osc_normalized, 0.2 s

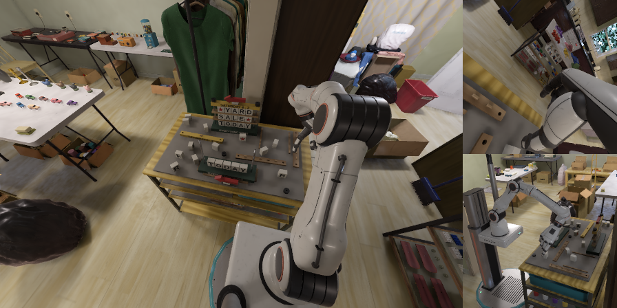R 582 -104 170, -35 6 -93, -8 -100 -3, 72, tips 22 1 177, 22 128 178, 9 61 105, -14 57 94, -30 55 84. Base. Head 13 52. Camera 15 173 799, 59 14 -79, 22 -98 0

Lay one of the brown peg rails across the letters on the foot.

[0.022, 0.005, -0.014, 0.027, -0.034, 0.224, 0.06, -0.005, 0.050, 0.005, -0.006, -0.050, 0.000, 0.000, 0.000, 0.000, 0.000, 0.000, 0.000, 0.000, 0.000, 0.000, 0.000, 0.000, 0.000, 0.000, 0.000]
